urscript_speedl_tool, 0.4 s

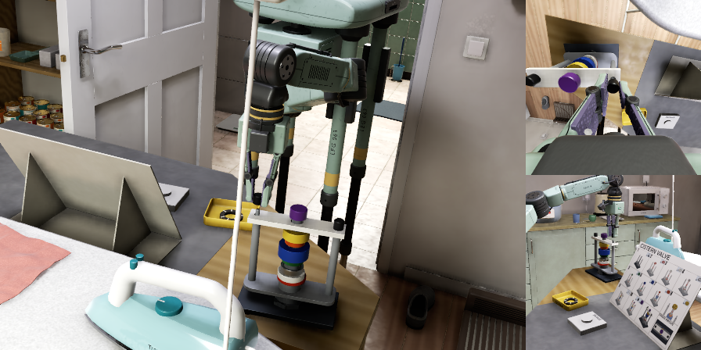R 34 521 1018, 0 100 0, -98 0 20, 17. Camera 760, 3 43 90, 100 -8 0

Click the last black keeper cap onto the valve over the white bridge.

speedl(in_tool([-0.001, -0.002, 0.009, 0.00, 0.00, 0.00]), a=5)
rq_move(237)
